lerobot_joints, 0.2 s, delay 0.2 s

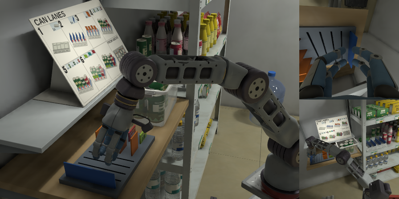R joints 15 35 44 0 77 -46, 1020 -193 97, 39 -11 -91, 80 53 28, 14, tips 18 -15 146, 18 15 147, -18 15 146, -18 -14 147. Torso joints 95. Base. Camera 1387 407 600, -59 -68 -44, -75 66 -1
{"j1.pos": 15.0, "j2.pos": 35.1, "j3.pos": 44.2, "j4.pos": -0.3, "j5.pos": 76.6, "j6.pos": -46.1, "grip.pos": 11, "thumb_x.pos": 18.1, "thumb_y.pos": -15.1, "thumb_z.pos": 146.2, "index_x.pos": 18.4, "index_y.pos": 14.9, "index_z.pos": 146.8, "middle_x.pos": -18.4, "middle_y.pos": 14.7, "middle_z.pos": 146.4, "ring_x.pos": -18.4, "ring_y.pos": -14.4, "ring_z.pos": 146.6, "t1.pos": 94.6, "forward.pos": 0.0, "left.pos": 0.0, "turn_left.pos": 0.0}

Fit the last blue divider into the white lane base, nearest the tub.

{"j1.pos": 14.2, "j2.pos": 40.5, "j3.pos": 36.8, "j4.pos": -1.2, "j5.pos": 78.2, "j6.pos": -45.0, "grip.pos": 11, "thumb_x.pos": 18.1, "thumb_y.pos": -14.3, "thumb_z.pos": 146.2, "index_x.pos": 18.4, "index_y.pos": 14.5, "index_z.pos": 147.0, "middle_x.pos": -18.4, "middle_y.pos": 14.3, "middle_z.pos": 146.6, "ring_x.pos": -18.4, "ring_y.pos": -13.8, "ring_z.pos": 146.6, "t1.pos": 94.7, "forward.pos": 0.0, "left.pos": 0.2, "turn_left.pos": 0.0}
